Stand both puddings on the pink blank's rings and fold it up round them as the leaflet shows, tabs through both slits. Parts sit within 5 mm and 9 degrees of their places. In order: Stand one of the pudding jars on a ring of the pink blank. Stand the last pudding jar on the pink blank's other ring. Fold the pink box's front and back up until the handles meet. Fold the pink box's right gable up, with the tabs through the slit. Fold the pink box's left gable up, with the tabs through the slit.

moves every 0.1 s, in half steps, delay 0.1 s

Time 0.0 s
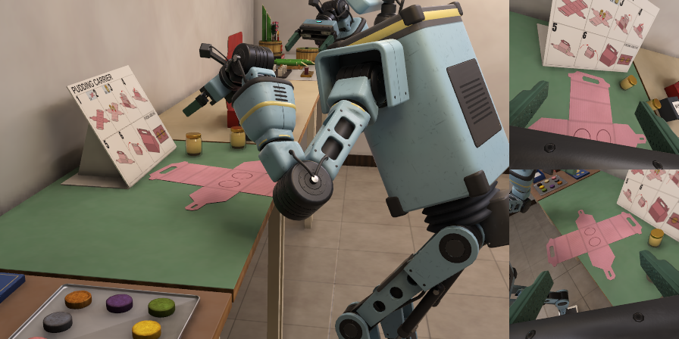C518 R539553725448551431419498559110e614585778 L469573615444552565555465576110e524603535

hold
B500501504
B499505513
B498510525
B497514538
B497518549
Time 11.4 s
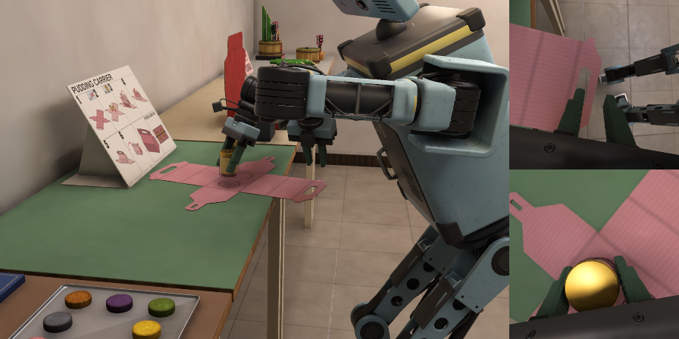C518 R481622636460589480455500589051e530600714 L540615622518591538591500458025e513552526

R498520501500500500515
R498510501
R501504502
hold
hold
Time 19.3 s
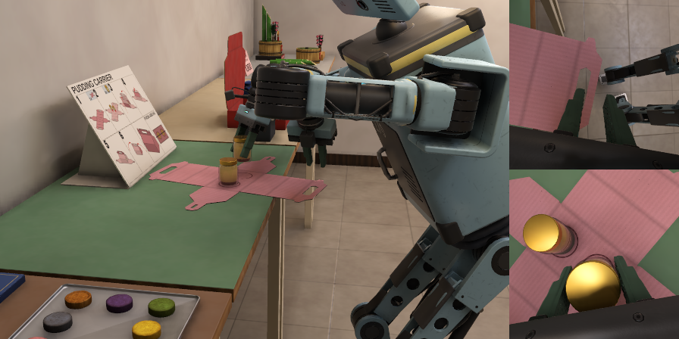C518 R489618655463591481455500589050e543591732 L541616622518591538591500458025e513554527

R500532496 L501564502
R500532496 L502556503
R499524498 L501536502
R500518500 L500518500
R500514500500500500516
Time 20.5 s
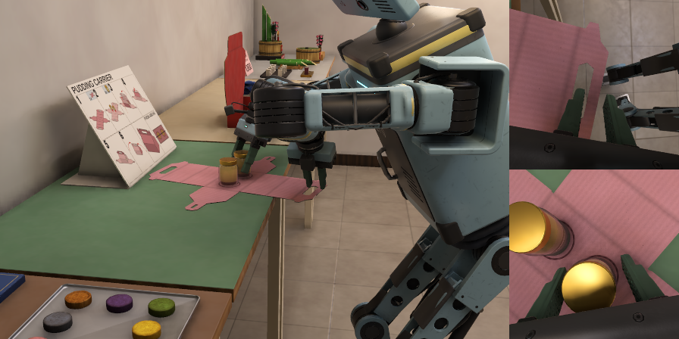C518 R489627654463591481455500589066e545594731 L541629622518591538591500458025e512562528

R507464503
R509434504
R507410507500498500460e481456507
R486410516500490500460e483456506
R457428522500478500467
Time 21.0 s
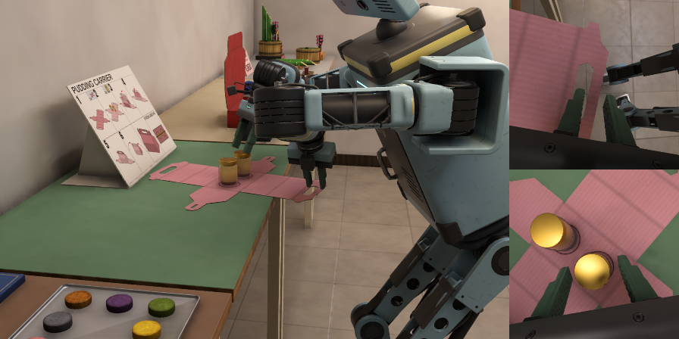C518 R490609657464591480452500588044e542586733 L541629622518591538591500458025e512562528

R420464527500464500500
R392494528498454501500
R382510530498450501500
R383512532498450501500
R387518532498454501500
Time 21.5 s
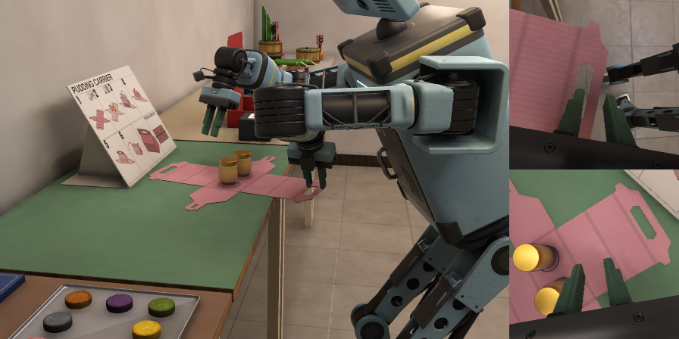C518 R463606664475591467421501561025e534585727 L541629622518591538591500458025e512562528

R395528529499460503500
R412544525501472502500
R430558521501484502500
R444572517501492502500
R453576516
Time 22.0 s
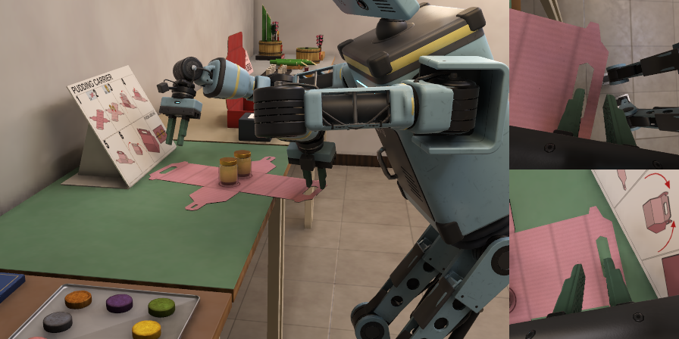C518 R441618671483590461409501541025e523586715 L541629622518591538591500458025e512562528

R464564511
R475546506
R488524503
R497510502
hold
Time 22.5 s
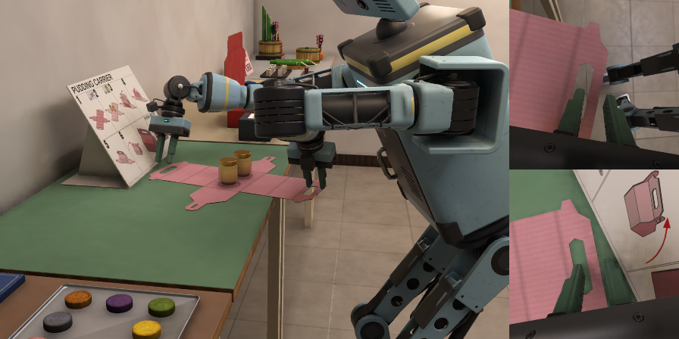C518 R435628672483590461409500541025e520588710 L541629622518591538591500458025e512562528

hold
R508488502500500500515 L492488498502502499515
R521474503 L478474495
R539450506 L460452493
R558434506500500500536 L442434492500500500536e505460475
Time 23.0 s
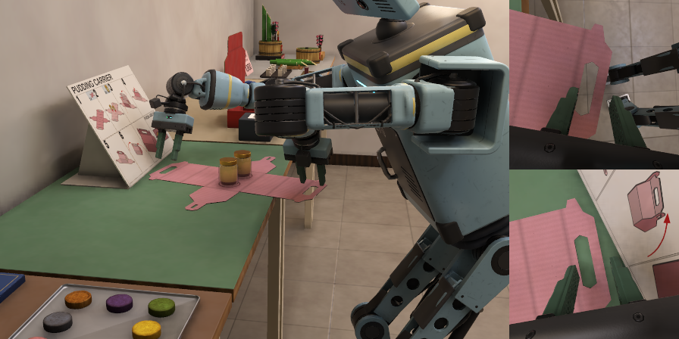C518 R440622673483591461409500541040e523587714 L536624621518590539591500458040e513559525

R581430501497500502500 L420432497502500499500
R598444490494500502500 L406444505505500497500
R607466479489500502500 L396464519511500495500
R611484469486500504500 L390484528513500494500
R614492467486500504500 L387494532513500494500
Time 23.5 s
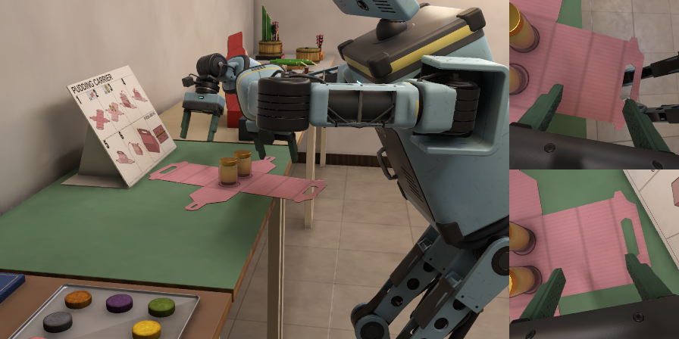C518 R466610670479587456409499542076e541586732 L510611624521587545591500458076e513559524

R613494466486498504500 L388496533513500494500
R611496465486498504500 L395496532514500496500
R598496468486500504500 L404498528514500496500
R575496476489500502500 L427498520510498496500
R547498484493498500500 L455500515
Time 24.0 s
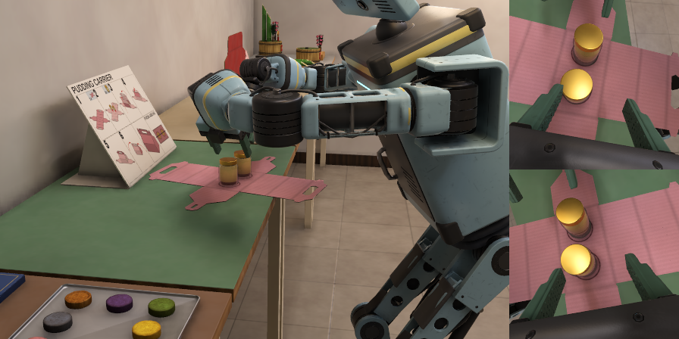C518 R492609662475581447409499542076e560579744 L484610631526580554591499458076e512567536

R521498492496498500500 L479500508503500501500
R506500498
hold
L499500498
R499502498 L500502500
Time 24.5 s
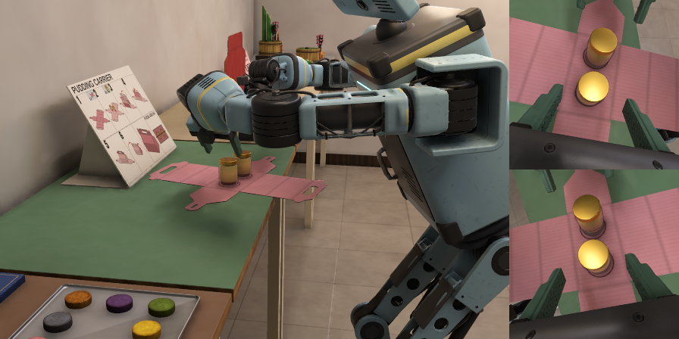C518 R495609661475580445409500541076e562577745 L482610632526580555591500458076e511567538

R497512495 L500512504
R494524490 L504524510
R491540482 L508542516e501514513
R487550475 L512556523
R485554469 L515558531
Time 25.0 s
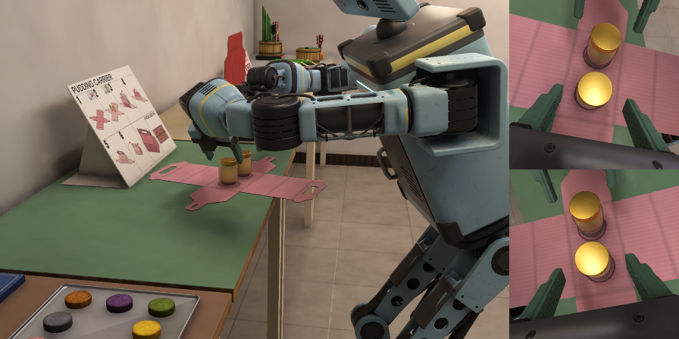C518 R493617657475580445409500541076e559583743 L483618636525580555591500458076e512571541

R485550469 L516552532
R488536474 L512536526
R493526481500500500466 L509526518500500500466
R496512490 L504514510
R499504498
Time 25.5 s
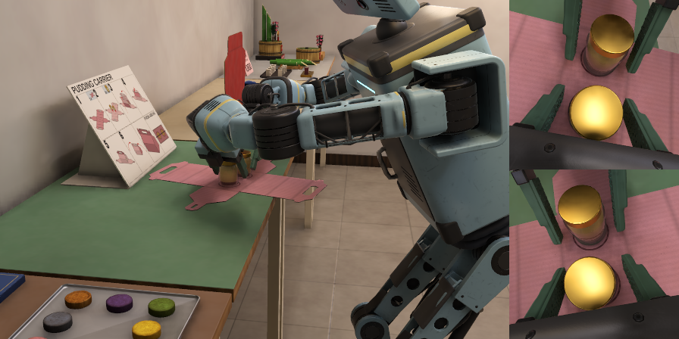C518 R490626651476580445409500541054e555591738 L486628642526580555591500458058e513576546

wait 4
R502500499500500500490 L500498500500500500490
hold
hold
R500500500
R501496502 L500496500
R499494503 L501494502
R498494504 L502494503
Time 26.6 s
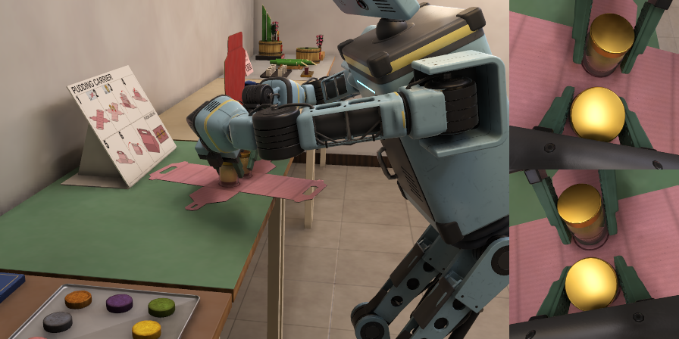C518 R490625651476580445409500541050e556591738 L486627642526580555591500458050e513576546

R499498506 L503498505
R499502503 L502502503
R500504500 L500506500
R500504500
R500502500500502500518 L500502500500500500518
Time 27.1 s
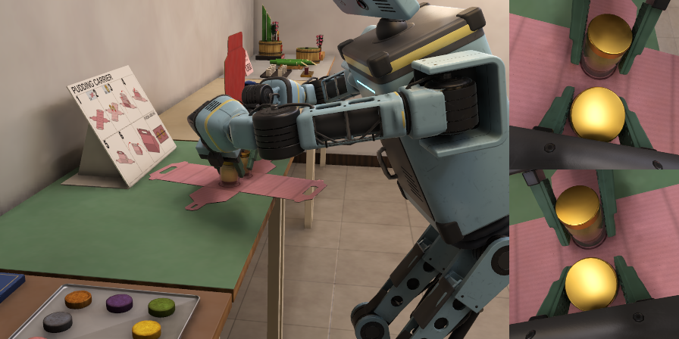C518 R490626652476580445409500541050e556591738 L486628643526580555591500458050e513576547

hold
R501500502500500500500
hold
R500500500
hold
R500498500 L499498498
R503488508 L497486492
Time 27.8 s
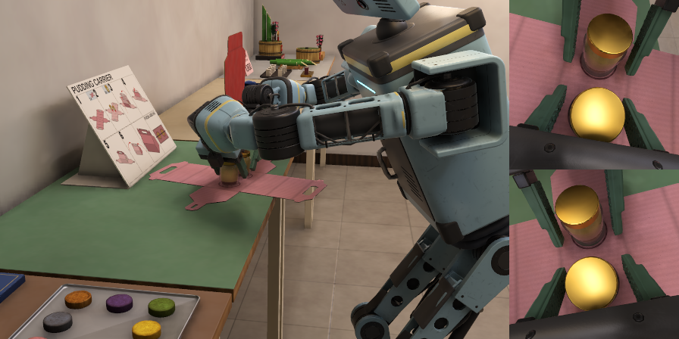C518 R490626652475580445409500541068e556591738 L486628643526580555591500458068e513576547

R508472516 L492472484
R514448529 L486448471
R513432539500500500460 L489432460498500501460
R484436546503500498460 L515436453497500502460
R451454546508500497465 L551454453492500503465
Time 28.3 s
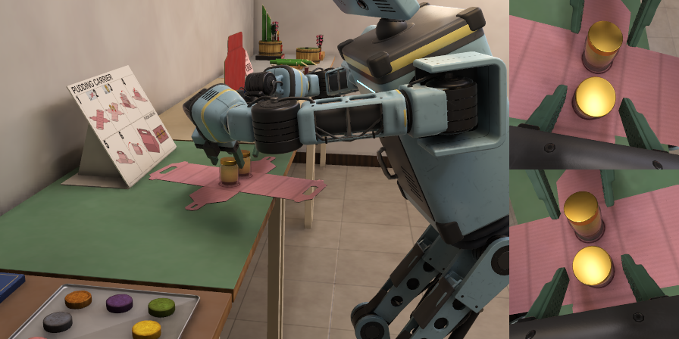C518 R492614660475580446409500542053e559581743 L484616635525580554591500458053e512568538

R414478540510500496500 L580478458489500505500
R393498537513500494500 L601496464487500506500e506462439
R387506534513500494500e412520447 L611506465487500506500e508462450
R386506533513500494500 L612506464487500506500e508462464
R386510533514500496500 L613508466486500504500e507464474
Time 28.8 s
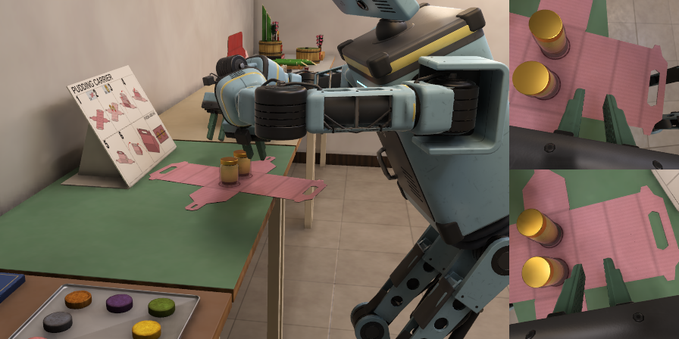C518 R470610669479585452409501541025e544586734 L506612626521586547591501458025e513560525

R391516529514500496500 L609514471488500503500e505470485
R408534519512500497500 L594530483492500503500e500486504
R423548506 L576542497494500502500
R439564494504502500500 L561556506
R450566489 L548562512
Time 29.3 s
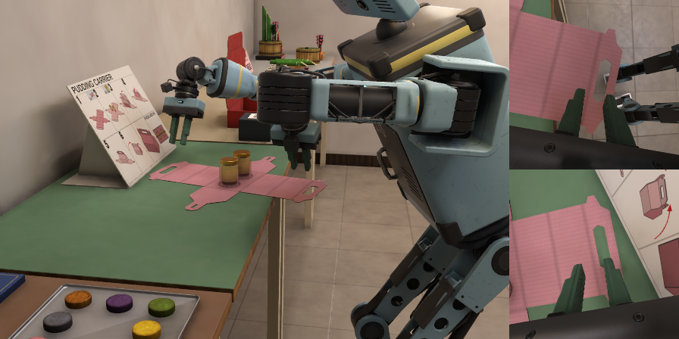C518 R442617675483590460409501541025e523586715 L534619620518591538591500458025e513556524

R465556489 L534552512
R479538492 L523534509
R491518496 L512516507
R497506499
L499500498
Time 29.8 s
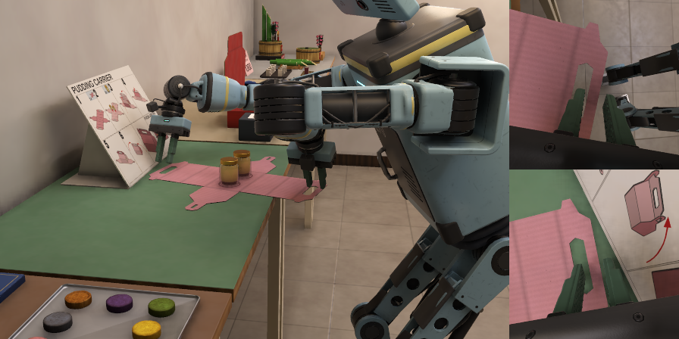C518 R436628672483591461409501541025e520588710 L541629622518591538591499458025e512561529

L499500498
R500502500 L500502500
R500506500 L500506500
R499512498 L499512498
R501516497 L499518498
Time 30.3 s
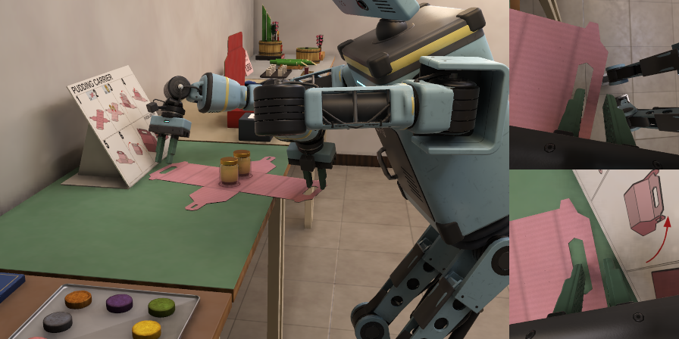C518 R435629672483591462409500541025e520588710 L541630622518591538591500458025e512562528

R502518499 L502518499
R500516500 L502516499
R500512500 L500514500
hold
hold
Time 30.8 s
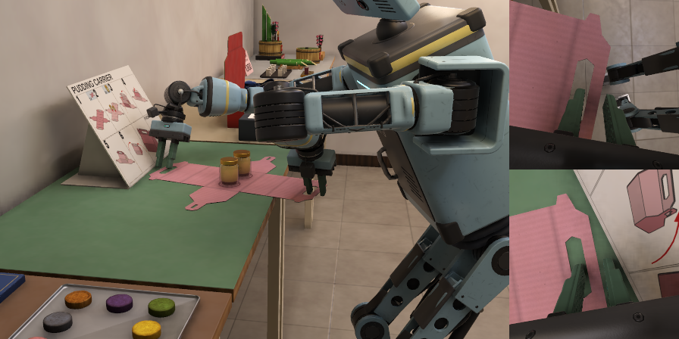C518 R436632672482591462409500541025e521590709 L541635622518591538591500458025e512564529

L498500501
R500510500500500500482 L498500501500502500482
hold
L498500501500500500500
hold
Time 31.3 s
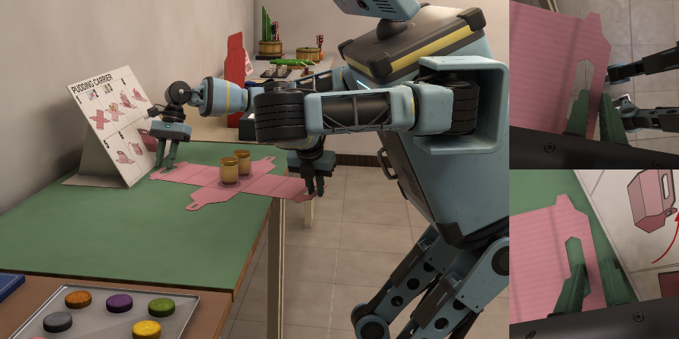C518 R436632672482590461409500541025e521590710 L541635622518591538590500457014e512564529

hold
hold
hold
hold
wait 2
R500496500503500505500 L499492498497500495500
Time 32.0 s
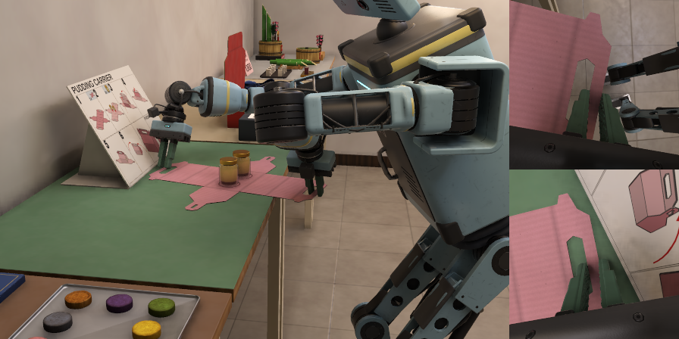C518 R436632672482590461409500541014e521590710 L541635622518591538591500458014e512564529

R502480499506500513500 L499480498493498485500e499484503
R505458497512500526500 L497460499488498474500
R510442496516498537500 L495444503484498463500
R516434492516498544500 L488434508482498457500
R522430490514496548500 L482428509486498452500
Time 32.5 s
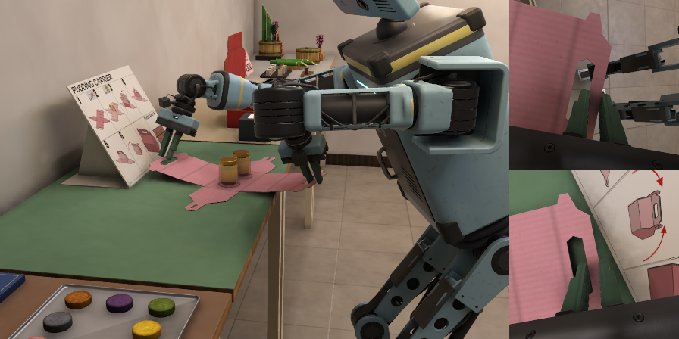C518 R437622672461588471412474540014e526589717 L540625622539588529588474459014e512562530

R527432487507492548500 L474428512492494450500
R532434484501490547500 L469432515498490452500
R539440482501486547500 L463438516500486452500
R542444480503484546500 L459442517499484453500
R545452478504484543500 L457448518497484454500
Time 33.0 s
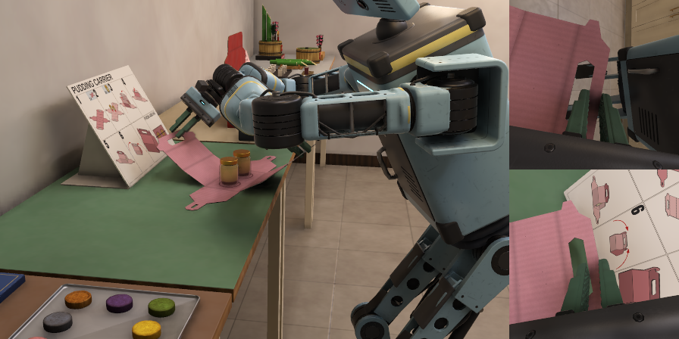C518 R446603668425560471434432530014e544588734 L532605626575560528567432469014e512569536

R545456478504484540500 L455454519496484457500
R537470484502486529500 L463470516497486469500
R525482487502490518510 L473482510499490479510
R512494492501494509500 L486494504
L494500502501496497500
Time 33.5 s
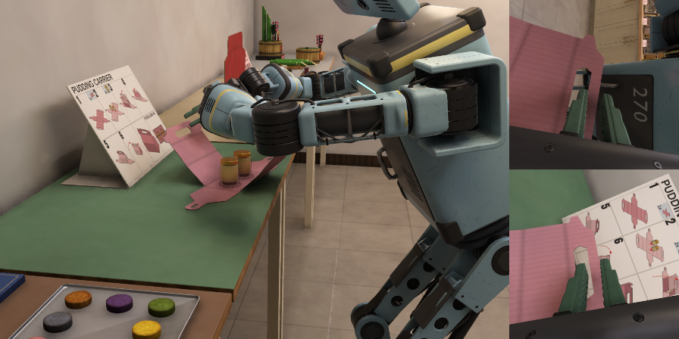C518 R455595664416540465451416523024e553586739 L524597629585540534549416477024e512573542

L500500500
R498502501501500497540 L502502499500500500540
R497504502498502494540 L502504499502500506540
R494506502497502488540 L502506496503500512540
R488510500495502477540 L507510488506502525540
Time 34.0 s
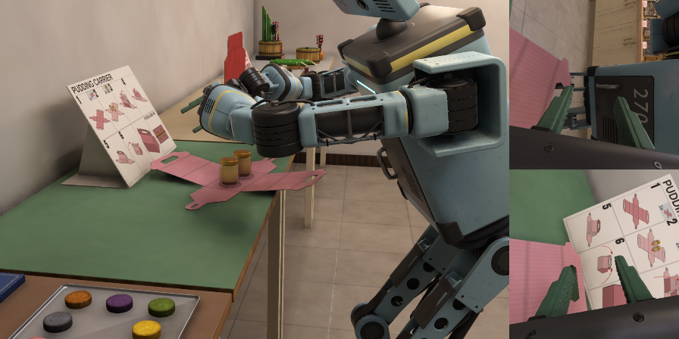C518 R454596664417544465447419524066e552586739 L524598629583543535553419476067e512572540

R483516504492502465540 L511514484508502535540e497470462
R477520505489504453529 L513520480511502547529
R474524504488504444500 L514522477514502555500
R474522504486504440500 L513522475514504560500
R476524503485504439500 L512522474515504561500
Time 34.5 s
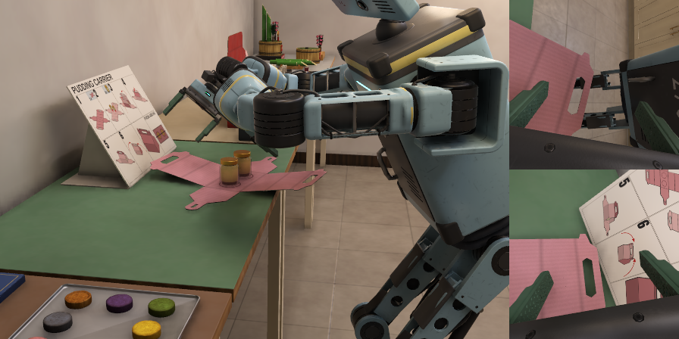C518 R449601665439569461421447532110e543585734 L527602624561569539579448468110e512565529

R474522504485504439500 L513520475515504561500
R476520503486504440500 L510520475514504560500
R478518502487504442500 L508518476513504558500e516450459
R479518504488504444500 L509518477514502555500
R482522505489504450500 L507522481512502549500
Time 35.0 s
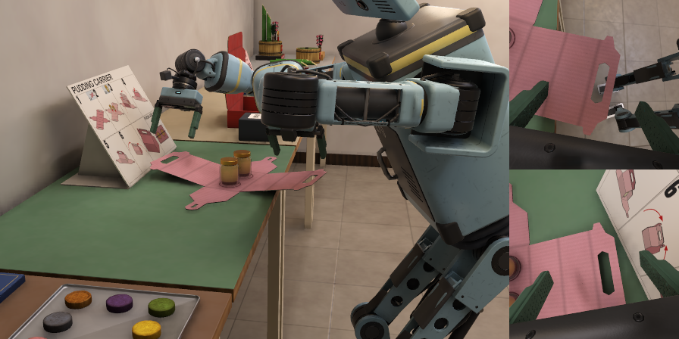C518 R442606666486585450408508538110e521581714 L530608617514586550592507461110e517551513

R487532501491504456500 L502530485512502545500
R494546499493504467500 L495542492508502535500
R507564496496504479500 L487560501504502521500
R514568496498502489500 L483566506502502511500
R512552497 L485550507e496536505
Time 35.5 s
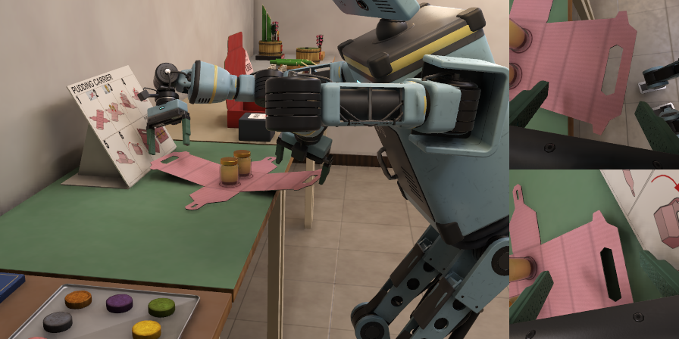C518 R442620665509583445414535538110e514582703 L529621616493583555585534460110e517558511

R508530497 L492530503e498516504
hold
hold
hold
hold
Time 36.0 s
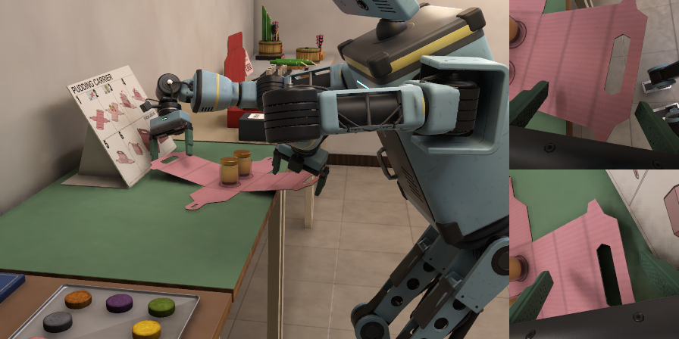C518 R443624664508583445414535539110e515584703 L528625616492583555585534460110e516560512

R504500500498502497500 L499498498502500503500
R511498498497502492500 L495496496504502510500
R516494495492502484500 L490494499508502516500
R518484491489500479500 L484486505511500521500
R525454487490500480500 L474454512510500520500
